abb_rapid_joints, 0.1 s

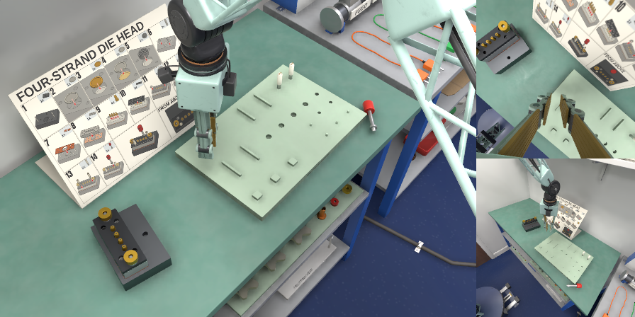R joints 8 45 94 1 41 136, 852 -115 133, -1 2 -100, 57 -82 -2, 25. Torso joints 148. Camera 294 377 1041, 42 -44 -79, -72 -69 0
MoveAbsJ [8.3,45.3,94.4,1.3,40.7,136.0], vmax, fine, tool0;
g_MoveTo 24.7;
Set_torso [147.7];

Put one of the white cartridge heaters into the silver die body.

MoveAbsJ [11.5,46.6,91.1,0.3,42.2,133.3], vmax, fine, tool0;
